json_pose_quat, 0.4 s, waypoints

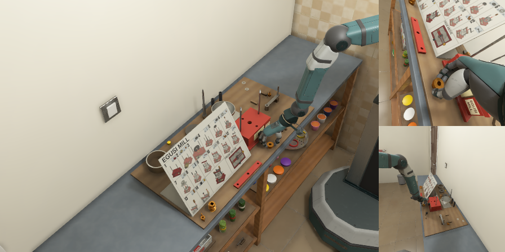R 436 -398 36, 0 0 -100, 67 -75 0, 30, tips 15 24 125, 24 68 126, 6 70 125. Base. Camera 1493 189 1378, -48 -51 -71, -67 74 -8
{"arm": {"position": [0.436, -0.398, 0.036], "rotation": [0.000, 0.934, 0.356, 0.001], "gripper": 0.030, "thumb": [0.015, 0.024, 0.125], "index": [0.024, 0.068, 0.126], "middle": [0.006, 0.070, 0.125]}, "base": [0.000, 0.000, 0.000]}

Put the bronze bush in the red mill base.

{"arm": {"rotation": [0.000, 0.934, 0.357, 0.002], "gripper": 0.024, "thumb": [0.015, 0.028, 0.124], "index": [0.024, 0.063, 0.125], "middle": [0.006, 0.064, 0.125]}}
